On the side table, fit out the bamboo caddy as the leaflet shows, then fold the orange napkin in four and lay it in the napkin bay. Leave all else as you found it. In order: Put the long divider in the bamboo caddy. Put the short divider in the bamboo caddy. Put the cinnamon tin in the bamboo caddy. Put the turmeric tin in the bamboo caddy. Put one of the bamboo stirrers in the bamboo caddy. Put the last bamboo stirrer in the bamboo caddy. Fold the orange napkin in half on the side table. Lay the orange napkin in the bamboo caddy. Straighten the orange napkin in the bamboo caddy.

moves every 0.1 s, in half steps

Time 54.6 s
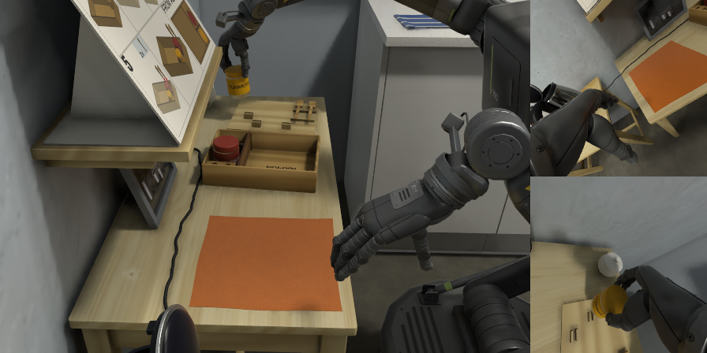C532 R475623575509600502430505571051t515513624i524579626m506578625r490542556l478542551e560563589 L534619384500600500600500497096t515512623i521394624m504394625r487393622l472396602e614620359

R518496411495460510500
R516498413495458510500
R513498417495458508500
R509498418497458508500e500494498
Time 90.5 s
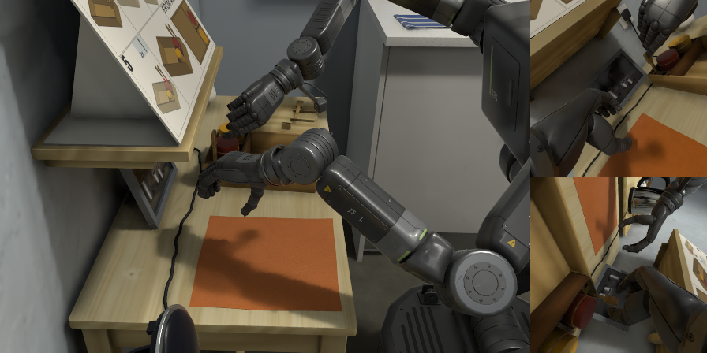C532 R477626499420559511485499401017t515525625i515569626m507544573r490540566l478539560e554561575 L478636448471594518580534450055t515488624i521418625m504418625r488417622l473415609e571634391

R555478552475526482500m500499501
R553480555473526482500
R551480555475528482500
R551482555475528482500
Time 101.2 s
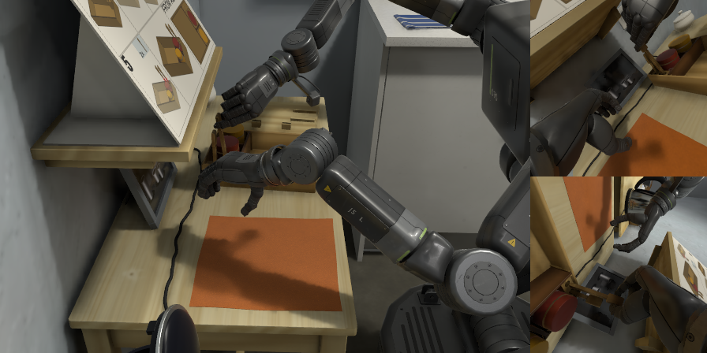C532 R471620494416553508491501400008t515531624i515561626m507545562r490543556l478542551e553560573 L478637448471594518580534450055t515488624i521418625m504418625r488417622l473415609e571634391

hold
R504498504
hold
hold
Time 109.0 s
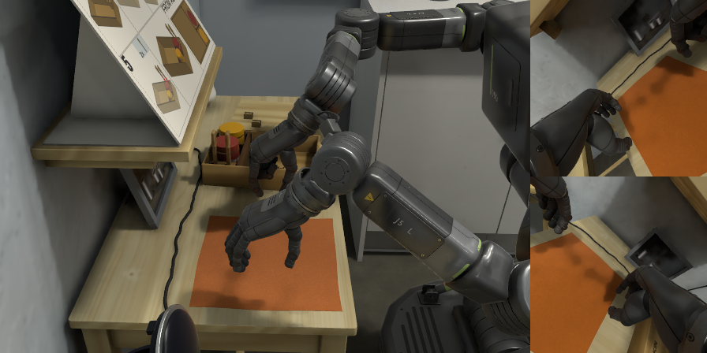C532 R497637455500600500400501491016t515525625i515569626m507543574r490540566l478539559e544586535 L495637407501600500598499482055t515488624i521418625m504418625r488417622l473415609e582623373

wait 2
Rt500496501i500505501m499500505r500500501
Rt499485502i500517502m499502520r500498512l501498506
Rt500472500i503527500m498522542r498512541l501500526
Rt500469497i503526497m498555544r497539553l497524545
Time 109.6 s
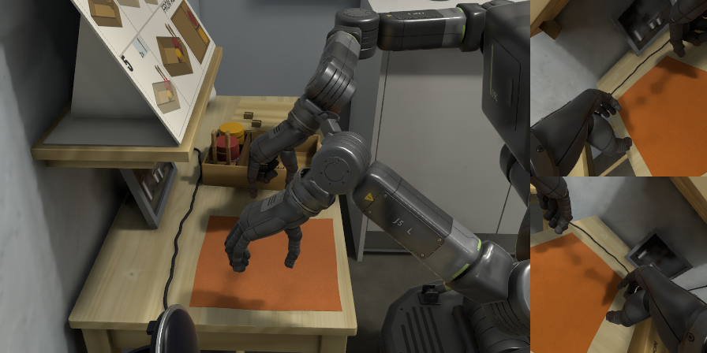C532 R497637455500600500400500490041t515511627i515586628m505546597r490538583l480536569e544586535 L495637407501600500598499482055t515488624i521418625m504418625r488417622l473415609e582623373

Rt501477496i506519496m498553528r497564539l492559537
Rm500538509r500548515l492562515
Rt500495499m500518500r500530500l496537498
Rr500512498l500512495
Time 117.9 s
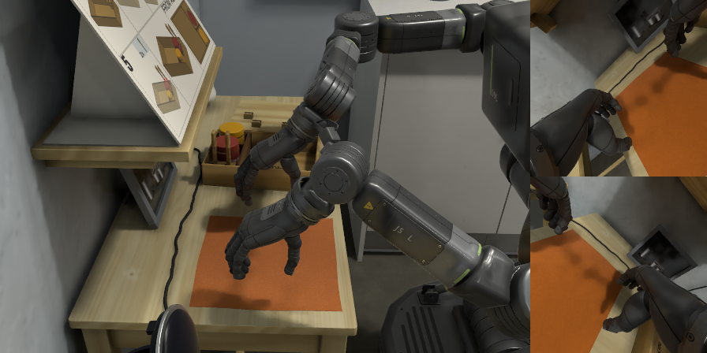C532 R497641455501600500400501490074t515503625i521589626m504595625r487594621l472591609e544588534 L495641407501600500598499482055t515488624i521418625m504418625r488417622l473415609e583625373

R500526502t500505500i500496500m500488500r500488500l500495501 L500524502500500502500
R500526502t500506500i500495500m500494500r500495500l500499499 L502526502
R502526502498500502500m500495500r500496500 L500526502
R502524502t500504500m501500500r500498500l499502498 L500524502
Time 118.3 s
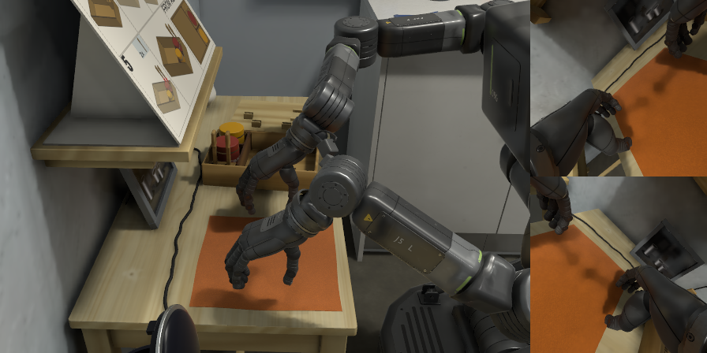C532 R497646455500600500400500490060t515510624i521583625m504585625r487585621l473583611e544591534 L494646407500600500598500482055t515488624i521418625m504418625r488417622l473415609e585627373

R502524504t500508500i500496500m500498500 L502524502
R500524502t500501500i500499500m500499500l499502498 L502522502
R502522500m500498500l500501499 L502522500
R502520500i500502500 L502522500
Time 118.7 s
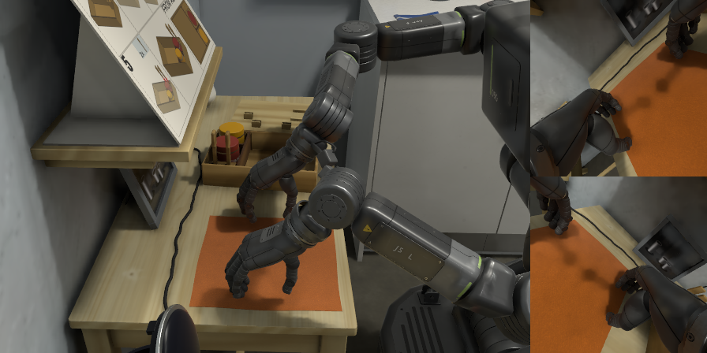C532 R496652455500600500400500490053t515514624i521581625m504583625r487583621l472585609e545594534 L494651407500600500598500482055t515488624i521418625m504418625r488417622l473415609e586629374

R502518502t500498500i500501500 L502520500
R502512502 L502512502
R502504502
hold
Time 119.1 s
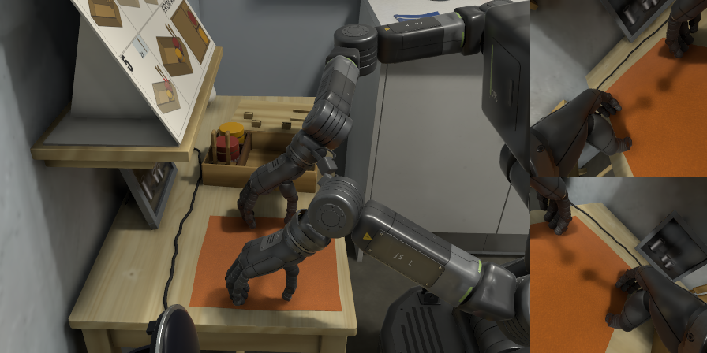C532 R496654455500600500400500490055t515512624i521582625m504582625r487583621l473584609e545595534 L494655407500600500598500482055t515488624i521418625m504418625r488417622l473415609e587630374

hold
R502500502 L502498502
R502502502 L502502502
R502506502 L502504502
R502506502 L502506502
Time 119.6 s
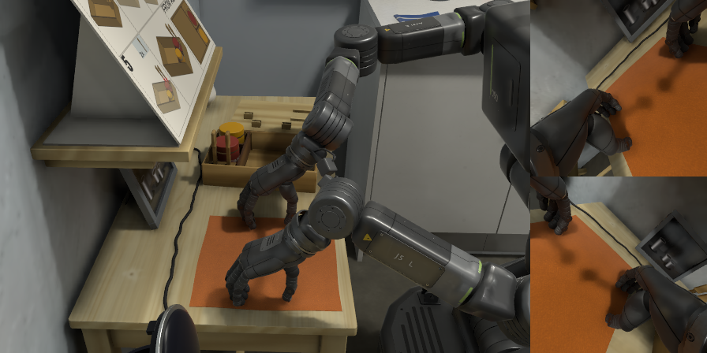C532 R496655455499600499400499490055t515512624i521582625m504582625r487583621l473584609e545596534 L494655407500600500598500482055t515489624i521418625m504418625r488417622l473415609e587630374

R502506502t500505500i500495500m500495500r500495500l500494500 L502506502t500494500i500505500m500505500r500505500l500505500
R502508502
Ri500495500m500495500r500495500l500494500 Li500505500r500505500l500505500
Rt500505500i500495500m500495500r500495500l500494500 Lt500495500i500505500m500505500r500505500l500505500
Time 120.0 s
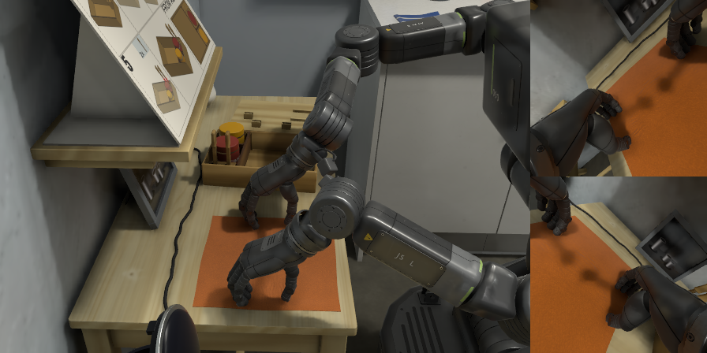C532 R497655455500600499400500490049t514513624i521576625m504577625r488577622l473578609e545596534 L494655407499600500598501482048t515486624i521422625m504423625r488423622l473421609e587630374

R500506502i500495500m500495500r500495500l500494500 L500508502i500505500r500505500l500505500
Ri500495500m500495500r500495500l500494500 Lt500495500i500505500m500504500r500505500l500505500
Rt501505500i500495500m500496500r500495500l500495500 Li500505500m500504500r500505500l500505500
Rt501505500i500495500m500496500r500495500l500495500 L502506500t501495500i500505500m500504500r500505500l500505500
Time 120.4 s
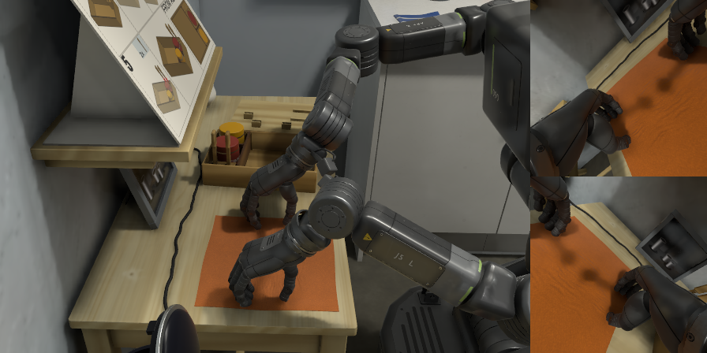C532 R496655455500600499400500490042t514515624i521571626m504572625r488571622l472570609e545596534 L494655407499600500598501482041t514484624i521427625m504429625r488429622l472428609e587630374

Rt501506500i500495500m500496500r500495500l500495500 Lt501495500i500505500m500504500r500505500l500505500
Rt501506500i500494500m500496500r500495500l500495500 Lt501494500i500505500m500504500r500505500l500505500
R502504504t501506500i500494500m500496500r500495500l500495500 Lt500494500i500505500m500504500r500505500l500505500
Rt500506500i500494500m500496500r500495500l500495500 Lt500494500i500505500m500504500r500505500l500505500
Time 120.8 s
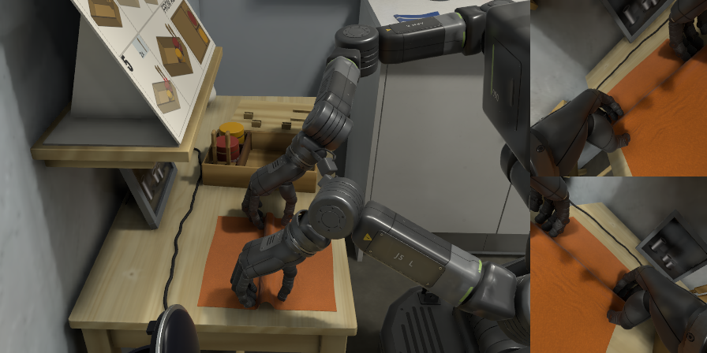C532 R497655455500600499400500490032t515519624i521565626m504567625r488564622l472564609e545596534 L494655407499600500598501482033t515480625i521432626m504434625r488436622l472434609e587630374

Rt500506500i500494500m500496500r500495500l500495500 Lt500494500i500506500m500504500r500505500l500505500
R502506504t500506500i499493500m500496500r500495500l500495500 Lt501493500i500506500m500504500r500505500l500505500
Rt500507499i499493499m500496500r500495500l500495500 L502506500t501493500i500506500m500504501r500505500l500505500
Rt500507500i500493499m500495500r500495500l500495500 Lt501493499i500506499m500504500r500505500l500505500
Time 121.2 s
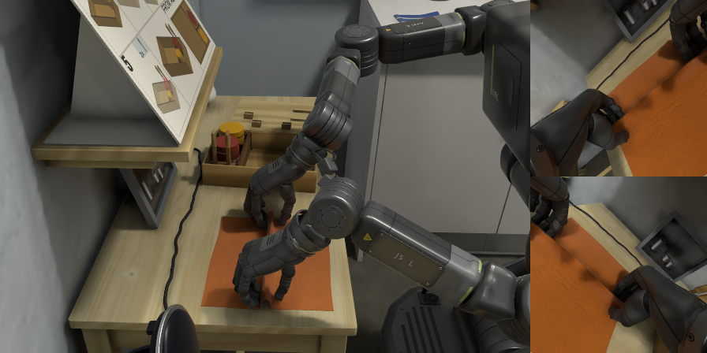C532 R496655455499600499400499490021t515525624i521559626m504562625r488559622l472558609e545596534 L494655407499600500598501482024t515476625i522437626m504438625r488441622l472440609e587630374

Rt500506500i500493499m500495500r500495500l500495500 Lt500492500i499507500m500505500r500505500l500505500
Rt500505500i500495500m500495500r500495500l501495500 Lt500493500i499506500m500506500r500505500l500506500
Rt500507500i500495500m500495500r500495500l501495500 Lt500493500i500505500r500506500l500506500
Rt500507500i500495500m500495500r500495500l500495500 Lt500492500i500507500m500505500r500506500l501506500
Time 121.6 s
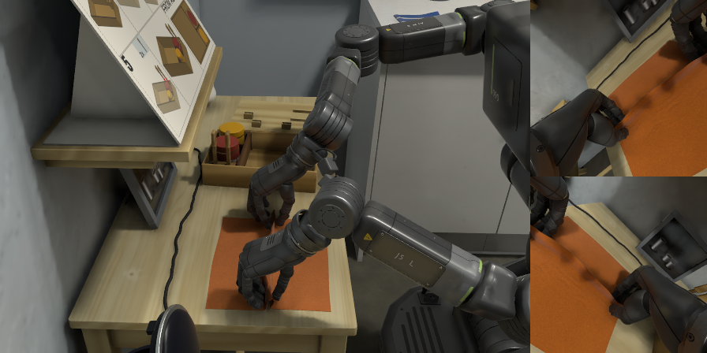C532 R497655455500600499400500490008t515530625i521551626m504555625r487552622l472551609e545596534 L494655407500600500598500482011t515470625i521445626m504445626r488449622l472448609e587630374

Rt500507500i500495499m500495500r500495500l500497500 Lt500491499i500506499m500506499r500505500
Rt500508500i500496499m500495500r500496500 L500506502t500490499i500507499m500506500
Rt500508499m500495500 Lt500490499i500506498m500505500
Rt501503499m500495500 Lt500491499m500504500
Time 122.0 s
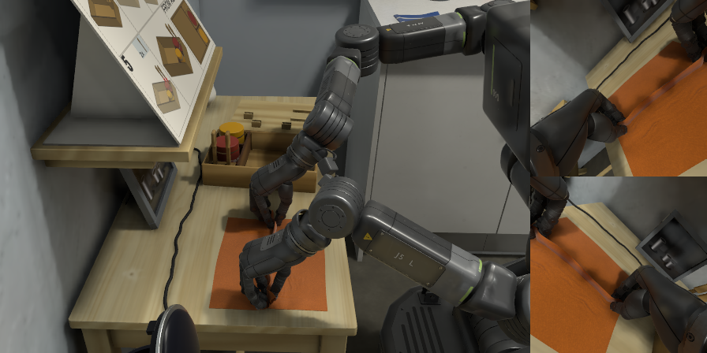C532 R497655455500600499400500490000t514535625i522549625m504550626r487548622l472549609e545596534 L494655407500600500598500482000t515465626i521451625m504451626r488453622l473451609e587630374

Rt501510497i499496498m500498499 Lt500490499
Rt502515495i499493497m500498498 Lt501491498m500502499
Rt502520494i499491497m500497498 Lt501485495i499505498m500504498
Rm500497498 Lt502480493i499509497m500506497
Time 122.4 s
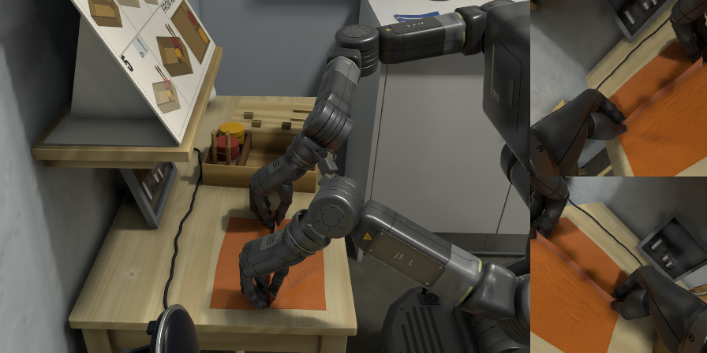C532 R497655455500600499400500490000t514537625i522549625m504549625r487547622l472549609e545596534 L494655407500600500598500482000t514464626i521451625m504451626r488453622l473451609e587630374

Lt502479492
hold
Lt502479493i498509496
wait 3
R498488504502500500500e500504498 L500488500
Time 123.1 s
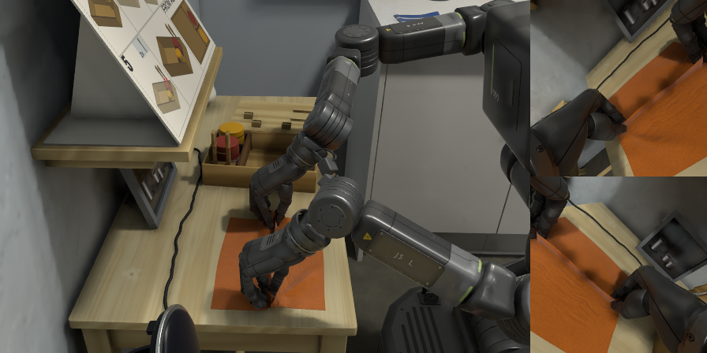C532 R497655455500600499400500490000t514538625i522549625m504549625r487547622l472549609e545596534 L494655407500600500598500482000t514463626i521452625m503452626r488453622l473451609e587630374

R494468504e500504498 L498468500500500502500
R478442505502502506500e500490498 L482444501499500508500
R466428506501502514500 L468428504499500514500
R449424507501500520500 L452424505501500518500
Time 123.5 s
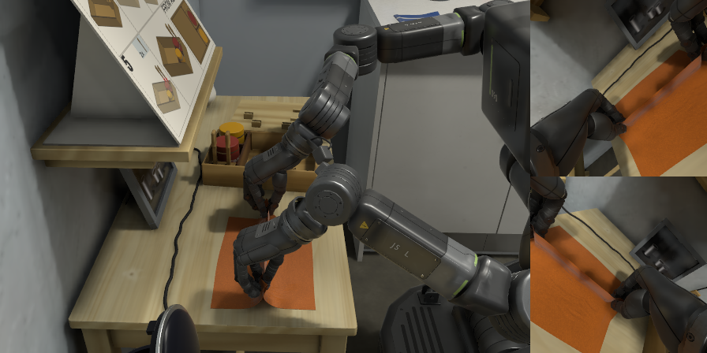C532 R493647455496600500400496491000t514538625i523549625m504549625r487547622l472549609e545594534 L491647407496600500598504482000t514463626i521451625m503452626r488453622l473451609e584628374

R441428506503500522500 L442426504501500520500
R435432506503500522500 L436432502501500522500
R440434504501500522500 L438434502501500522500
R452446503501500518500 L452446503501500520500
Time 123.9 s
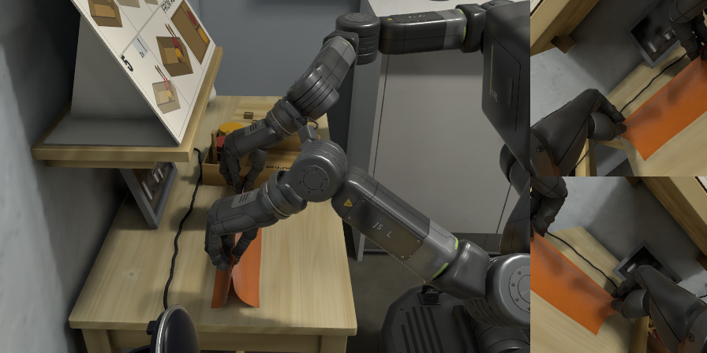C532 R480634456483598502402483491000t514538625i523549625m504549625r487547622l472549609e545587532 L478634407483598501597517482000t514463626i521451625m503453626r488453622l473451609e576625378

R464458504499500514500 L466460504501500514500
R482478503499500508500 L482478503499500508500
hold
R502498502500500502500
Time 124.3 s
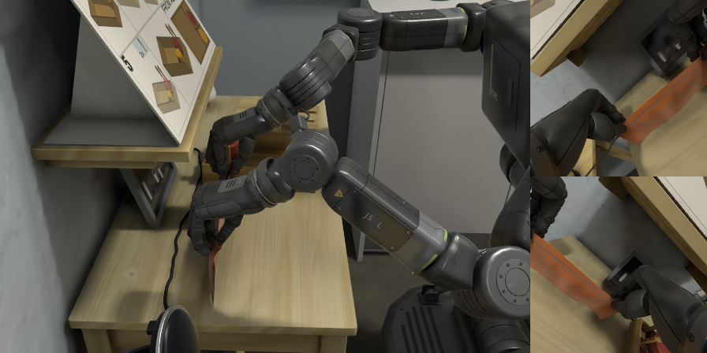C532 R475628456476597502403477491000t514538625i523549625m504549625r487547622l472549609e545585530 L473629408476597501595524482000t514463626i521452625m503453626r488453622l473451609e573624380

hold
hold
hold
hold
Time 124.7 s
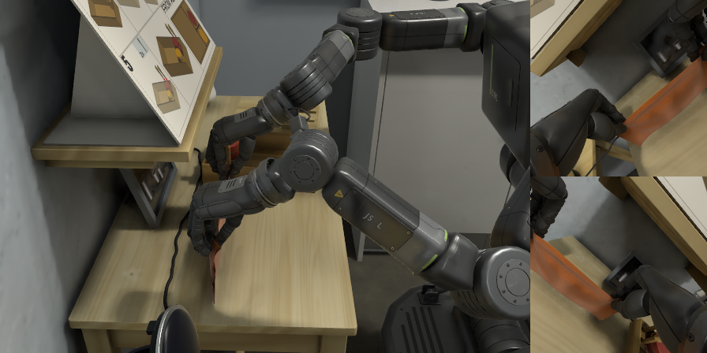C532 R475628456476597502403476491000t514538625i523549625m504549625r487547622l472549609e545585531 L473629408476597501595524482000t514463626i521452625m503453626r488453622l473451609e573624380

hold
hold
hold
R502498504
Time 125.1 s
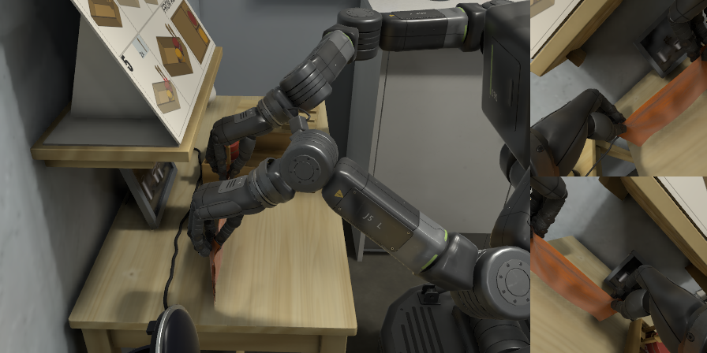C532 R475629456476597502403476491000t514538625i523549625m504549625r487547622l472549609e545585531 L473629408476597501595524482000t514463626i521452625m503453626r488453622l473451609e573624380

hold
hold
hold
hold
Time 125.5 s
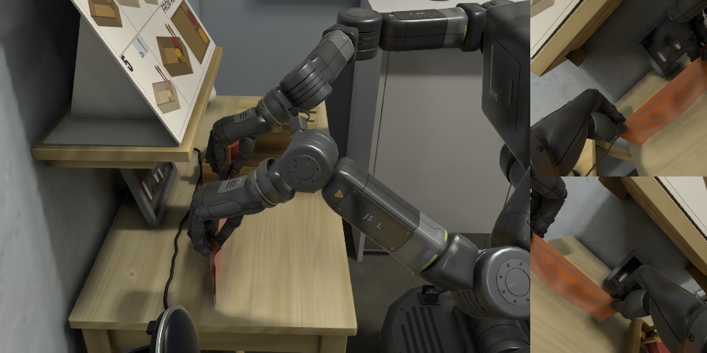C532 R475629456476597502403476491000t514538625i523549625m504549625r487547622l472549609e545585531 L473629408476597501595524482000t514463626i521452625m503453626r488453622l473451609e573624380

hold
R502498502
hold
hold
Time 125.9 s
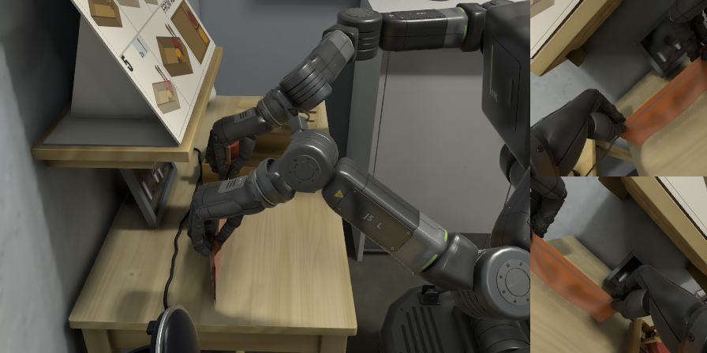C532 R475629456476597502403476491000t514538625i523549625m504549625r487547622l472549609e545585531 L473629408476597501595524482000t514463626i521452625m503453626r488453622l473451609e573624380

R522500501500498506500 L520498499500500506500
R542504501499498510500 L540504499501500512500
R564520500499500516500 L562520498501500516500
R574536499501500518500 L572536499501500518500
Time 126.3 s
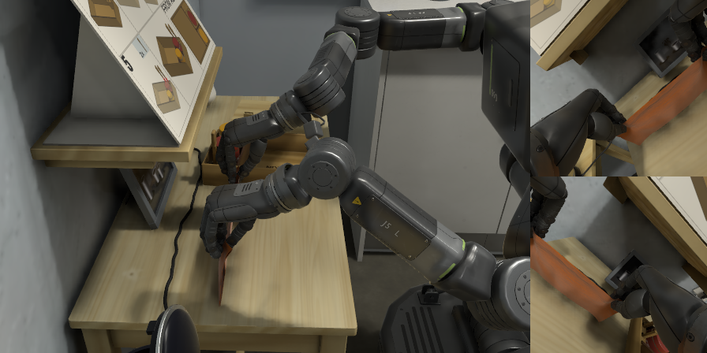C532 R481630456470596501405471490000t514538625i523549625m504549625r487547622l472549609e544586534 L479630407470595502594530482000t514463626i521452625m503453626r488453622l473451609e580627376

R578554499501500516500e499538514 L576552497501500518500
R574560499501500514500e503558510 L574560497501500516500
R572566501501500514500e506572502 L572564499501500514500
R572566501501500514500e508564497 L572564499501500514500
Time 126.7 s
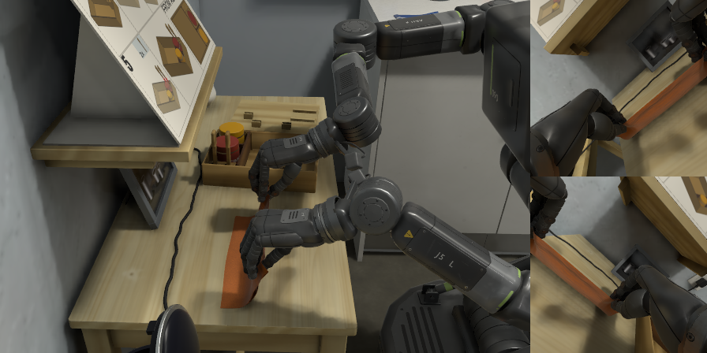C532 R495641456460592502409461490000t514538625i523548625m504549625r487547622l472549609e545595536 L493641407460591502590540482000t514463626i521452625m503453626r488453622l473451609e601633370

R572562501501500514500e507538488 L572560499499500514500
R570552498501500514500e506506476 L570554498499500514500
R560538500501500512500e502488472 L560540500499500512500
R548524501501500508500t502517494e502484472 L548526499501500508500t503480493i499508497l499500500
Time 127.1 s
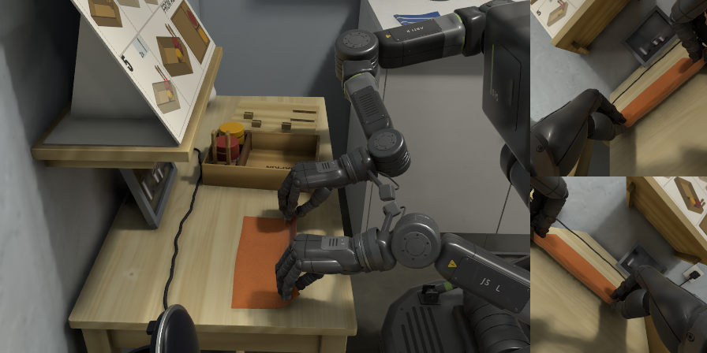C532 R507651455452588502413452490000t514538625i523548625m504549625r487547622l472549609e546599533 L505651406451587502586548482000t514463626i521452625m503453626r488453622l473451609e619638370

R528510502500500504500t502508497i498500500m500504500r499507501l498507501e501488482 L528512500t502492497i500497501m500493501r499490502l497491502
Rt501492500i499515502m500517501r499517501l497518502 L510500501500500502500t501515500i501476503m500477502r498475502l496474503
Rt501480500i501526501m500521501r499526500l500528500 Lt501531499i500466501m500459501r499460500l501469501
R502496502t501477500i499524500m500521500r500519500 L502496502t500533499i500465499m501469499r500472499l501473498
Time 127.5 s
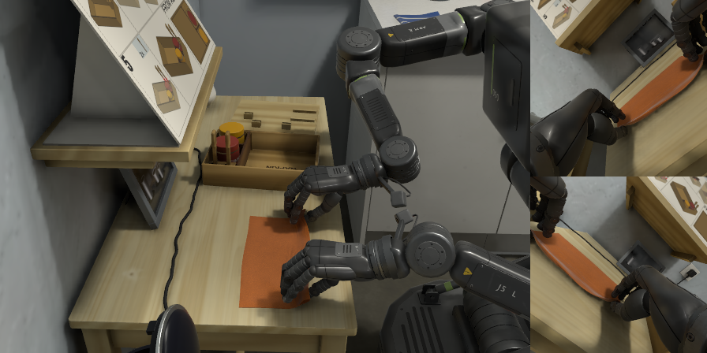C532 R511653455450587502414451490016t515532625i522561627m504564626r486563623l470566611e546597531 L508653406449586503585550482025t515471625i521432629m503430628r486428624l469427613e624639371

R506494500500500498500i499516498m500513499r501509499 L506498500500500496500t500528499m501484498r502486498l501484497
R510496501500500496500t500487500i499506499r501506499l501505499e500512502 L512502501500500494500t500525498m501494498r501494498l502489497
R512498499500500494500t500488500r501505499e502518504 L514504501499500492500t501524498
R512498501500500494500t500489500e502520506 L514504503499500492500t501524498
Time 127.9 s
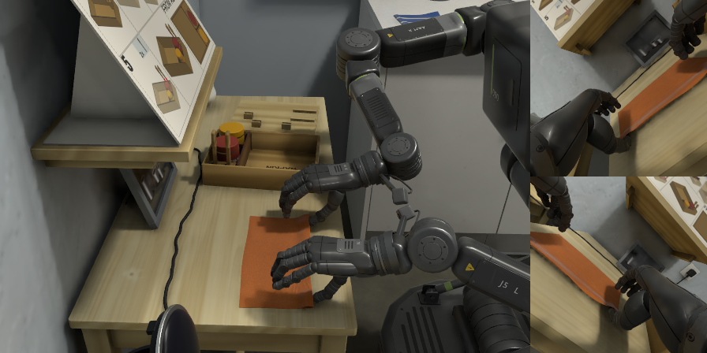C532 R512652455452588502413452490042t515520623i521577625m504577625r487576622l472579609e546598532 L509651406451587502585549482061t515488624i521411626m504412625r487412622l472409609e624637370

R514496501500500494500t500490501e502516504 L514504503501500492500t501522498
R514496501500500494500t500491501e502516504 L514504501500500494500t501520498
R514496499e502514504 L516506501500500494500
R514496499500500494500t500495501e502514504 L516506501500500494500t501516498
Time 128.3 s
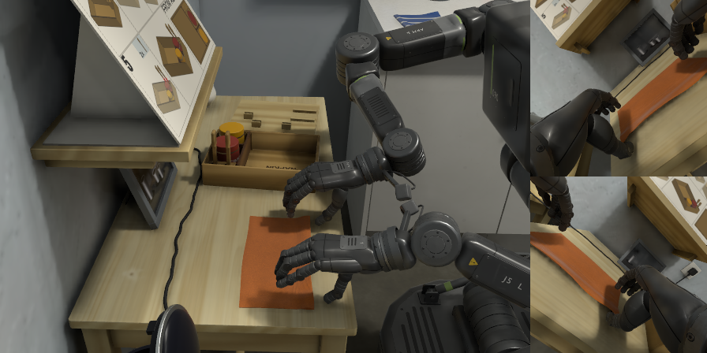C532 R514651455455589502411455490048t515513624i521577625m504577625r488578621l472580609e546601533 L511650406454589502587546482071t515497624i521411626m504411625r487411621l473408608e624635368

R514496499e502516504 L516504501501500492500
R512494501498500494500t500498500e502514506 L512502501501500492500
R508484501499500492500t500499500e500502506 L506496502499500488500t501509498
R504472502499500488500t500502500e497490508 L500488504499500484500t501505498
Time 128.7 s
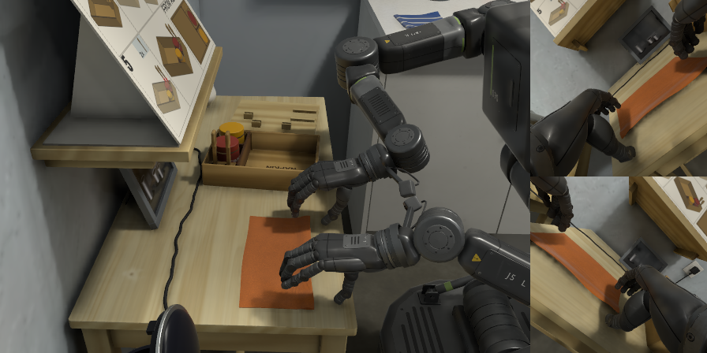C532 R516650455459591502409459490051t515511624i521577625m504577625r488578621l472580609e546603534 L513650406459591502590541482080t516506623i521411626m504411625r487411621l473408608e624633366

R504464502499500486500t500505500 L496478504499500480500t501499499
R504458502499500484500t500505500 L492470503499500478500t499491502
R502444502499500480500 L492468505498504476500t499490503
R500430506500498476500t500502500 L490470507497510478500t499492502
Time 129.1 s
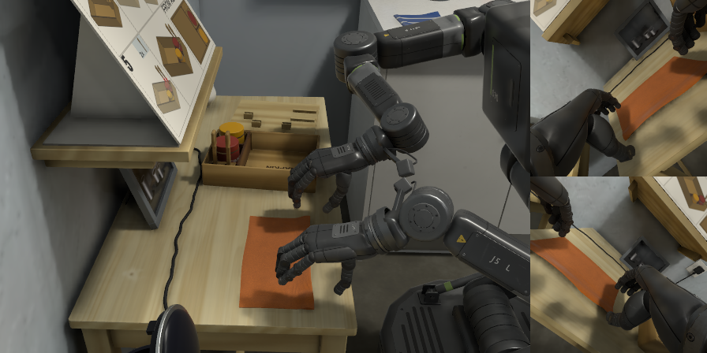C532 R517643455469595502405469490046t515516625i521577625m504577625r488578621l472580609e545599536 L512646406472596502594527482075t515501624i521411626m504411625r487411621l473408608e614626362

R498424526500498476500e490440529 L489476513495522484500t500495501
R501428550500498476500e491438552 L489486521497532490500
R503446576499500482500 L488492525496538494500
R504472592499498488500 L488498527496540496500
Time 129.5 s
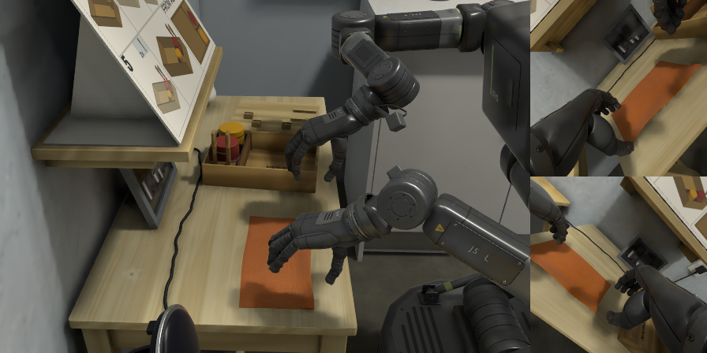C532 R517630463483599501402484489045t515517625i521577625m504577625r488578621l472580609e544589545 L510643409481598503591518464070t515496625i521411626m504411625r487411621l473408608e606620361

R504488600498498494500 L488498527494540496500
R503492602500498494500 L488498527494540496500
R506492601500498494500 L490496527496540496500
R506492601500498494500 L490496525496540496500
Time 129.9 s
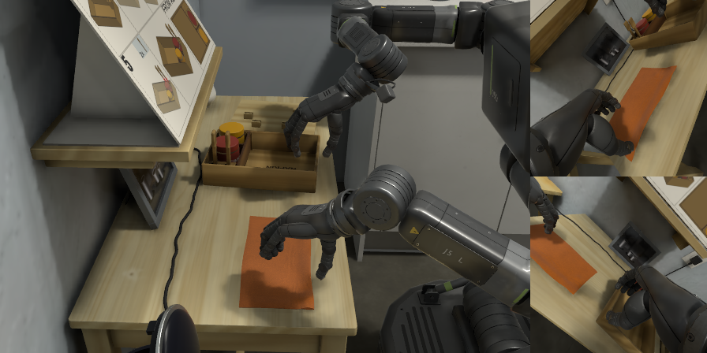C532 R518629479487599500402487488045t515517625i521577625m504577625r488578621l472580609e546588564 L508644414485599504581514443070t515496625i521411626m504411625r487411621l473408608e599621363

R505490603500498494500 L488496527496542496500
R505490603500498494500 L488496527494542496500
R505492603500498494500 L488496527494540496500
R506492601500498494500e552508592 L488496527496540496500
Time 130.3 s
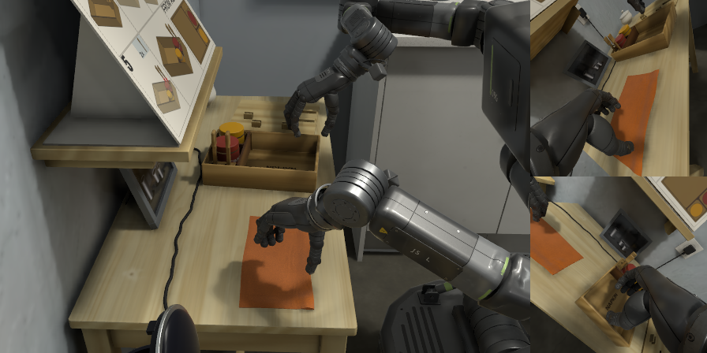C532 R519627501491600500401491487045t515517625i521577625m504577625r488578621l472580609e553587584 L506643419490599504560510421070t515496625i521411626m504411625r487411621l473408608e590622367

R506492601500498496500e558516590 L488498527496540496500
R506492601500498496500e565512586 L488498527496540496500
R505492603500498494500 L490498527494540496500
R503490602500498494500 L488494527494540496500
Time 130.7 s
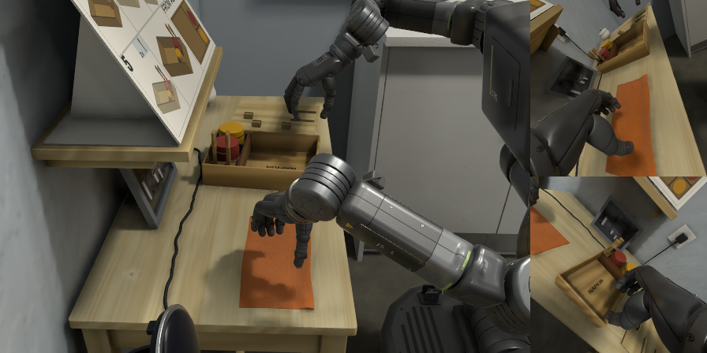C532 R519626520494600500401495485045t515517625i521577625m504577625r488578621l472580609e565589601 L503643424494600504538506408070t515496625i521411626m504411625r487411621l473408608e580623373

R506490601500498494500 L490496527494540496500
R506492601500498494500 L488496527496540496500
R504492596500498496500 L490496525496540496500
R504494586500498496500 L490496523496536496500
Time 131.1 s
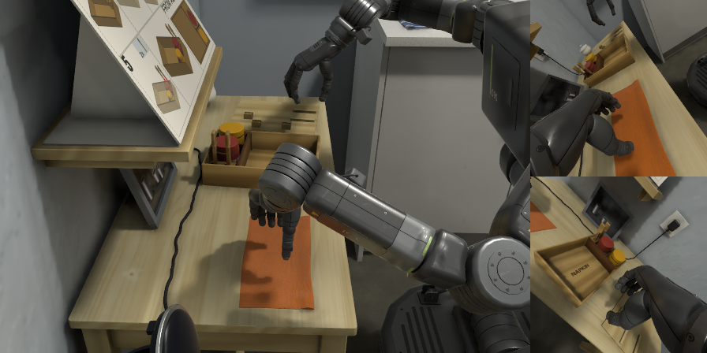C532 R520625539498600500401498484045t515517625i521577625m504577625r488578621l472580609e581588614 L501643429498600502512502401070t515496625i521411626m504411625r487411621l473408608e570621381

R504494566500498496500 L493498518496530498500
R503494548 L495498514496522498500
R502496526 L497498508
L500498502500504500500
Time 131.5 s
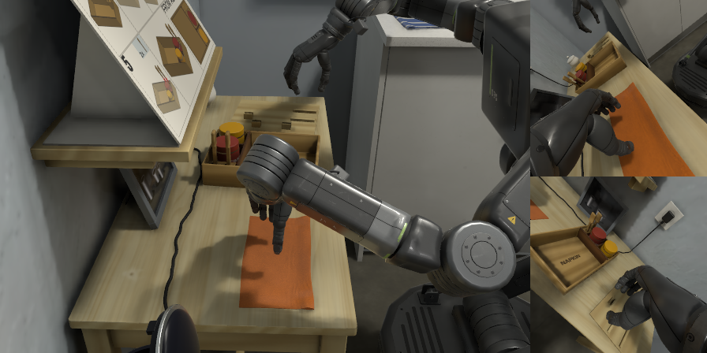C532 R521624549500600500401500483045t515517625i521577625m504577625r488578621l472580609e589587618 L500643432500600500496500400070t515496625i521411626m504411625r487411621l473408608e564619386

hold
L502498498
hold
hold
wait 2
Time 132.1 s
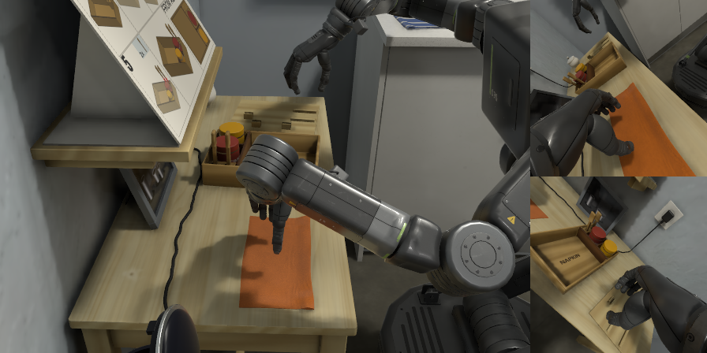C532 R521624550500600500401500483045t515517625i521577625m504577625r488578621l472580609e589588619 L500643432500600500496500400070t515496625i521411626m504411625r487411621l473408608e564619386

R502496498
R500496496 L500500498
hold
hold
hold
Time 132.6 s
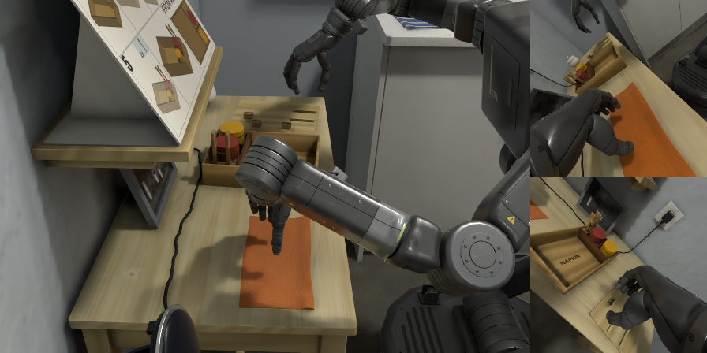C532 R520624549500600500401500483045t515517625i521577625m504577625r488578621l472580609e589587618 L499643432500600500496500400070t515496625i521411626m504411625r487411621l473408608e564619386

L504510498498502500500
L506524496
L506540494498504498500
L506544494
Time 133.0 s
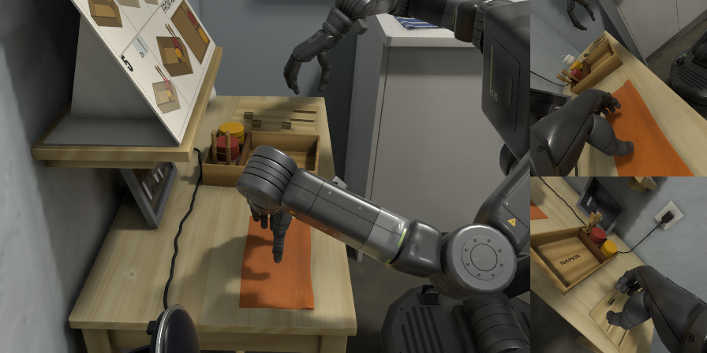C532 R520624549500600500401500483045t515517625i521577625m504577625r488578621l472580609e589587618 L500648431500600499494499400070t515496625i521411626m504411625r487411621l473408608e565621386

L504540496
L504532498
L502518498
hold
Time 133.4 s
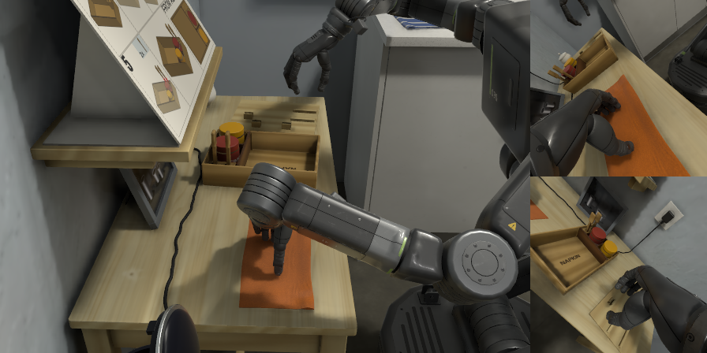C532 R520624549500600500401500483045t515517625i521577625m504577625r488578621l472580609e589587618 L501654431500600499494499400070t515496625i521411626m504411625r487411621l473408608e566623386

hold
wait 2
L502500500
L502504500
L502506500
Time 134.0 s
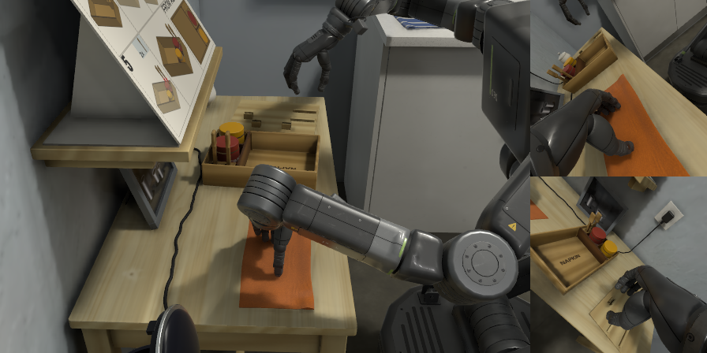C532 R520624549500600500401500483045t515517625i521577625m504577625r488578621l472580609e589587618 L501655431500600499494499400070t515496625i521411626m504411625r487411621l473408608e566623386

L502506500t500498500i500501500m500503500r500503500l500502501
Lt500496500i500504500m500505500r500505500l500505501
Lr500505500
L500506498t500496500i500504500m500505501r500505500l500504500
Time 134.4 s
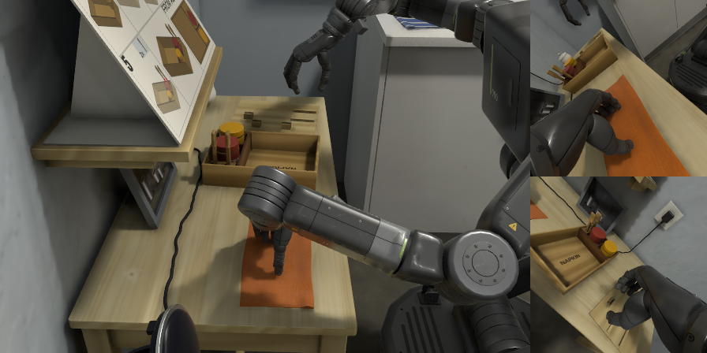C532 R520624549500600500401500483045t515517625i521577625m504577625r488578621l472580609e589587618 L501655431500600500494500400065t515493625i521413626m504414625r487415621l473413609e567624386

Lt500496500i500504500m500505501r500505500l500504500
Li500504500m500505500r500505500l500504500
Lt499496500i500504500m500505500r500505500l500504500
Lt500496500i500505500m500505500r500505500l500504500
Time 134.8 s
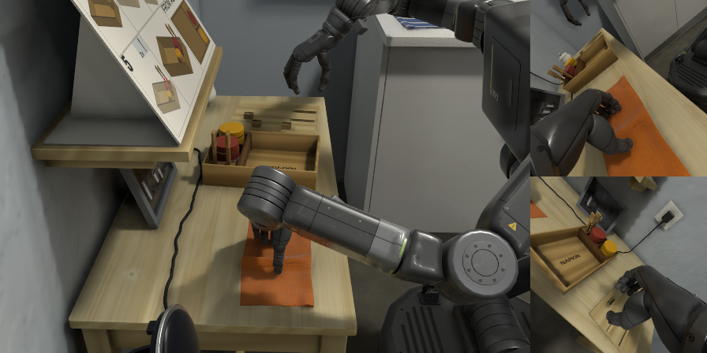C532 R520624549500600500401500483045t515517625i521577625m504577625r488578621l472580609e589588618 L500655431500600500494500400058t515490625i521417626m504418625r487421621l473418609e566624386

R502498498 Lm500505500r500505500l500504500
Lt500496500i500505500m500505500r500505500l500504500
Lt500495500i500505500m500505500r500505500l500504500
Li500505500m500505500r500505500l500504500
